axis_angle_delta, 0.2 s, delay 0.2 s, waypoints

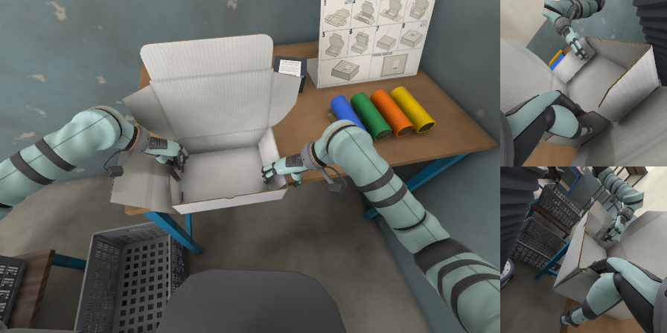R 404 -71 836, 1 2 -100, 15 99 3, 66, tips 13 0 105, 18 79 105, 3 78 104. L 443 213 843, 1 -1 -100, -32 95 -1, 0, tips 10 -35 104, 17 -43 106, 4 -45 104. Base. Head 2 50. Camera 141 3 1336, 53 2 -85, 3 -100 0

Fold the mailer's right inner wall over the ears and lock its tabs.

right position: 2.7 0.4 -1.0; rotation: -0.31 0.03 0.95 16.9; gripper: 6.5; thumb: 0.0 0.0 0.0; index: 0.0 0.0 0.0; middle: 0.0 -0.2 0.0
left position: 0.0 0.1 -0.6; rotation: 0.20 0.77 -0.61 1.0; thumb: 0.6 -3.0 -1.6; index: -0.2 2.0 -1.0; middle: 0.0 0.8 -0.4
base: 0.0 0.0 0.0
